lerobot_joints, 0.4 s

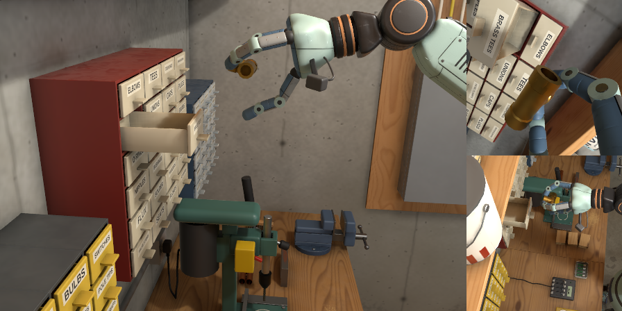R joints 15 -10 61 19 50 -15, 498 -59 1692, 97 -1 -25, 25 0 97, 63, tips 0 -85 140, 18 0 144, -16 -2 143. Torso joints 307. Camera 429 626 1782, 9 -94 -33, -99 -10 1
{"j1.pos": 14.9, "j2.pos": -9.9, "j3.pos": 60.9, "j4.pos": 18.6, "j5.pos": 49.8, "j6.pos": -14.9, "grip.pos": 44, "thumb_x.pos": 0.0, "thumb_y.pos": -84.9, "thumb_z.pos": 140.4, "index_x.pos": 17.7, "index_y.pos": -0.2, "index_z.pos": 143.6, "middle_x.pos": -15.9, "middle_y.pos": -1.8, "middle_z.pos": 142.8, "t1.pos": 307.4}

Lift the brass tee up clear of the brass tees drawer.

{"j1.pos": 14.9, "j2.pos": -9.9, "j3.pos": 60.9, "j4.pos": 18.6, "j5.pos": 49.9, "j6.pos": -14.8, "grip.pos": 34, "thumb_x.pos": 0.0, "thumb_y.pos": -84.4, "thumb_z.pos": 141.3, "index_x.pos": -6.4, "index_y.pos": -3.9, "index_z.pos": 130.7, "middle_x.pos": 7.0, "middle_y.pos": -3.8, "middle_z.pos": 130.9, "t1.pos": 307.4}
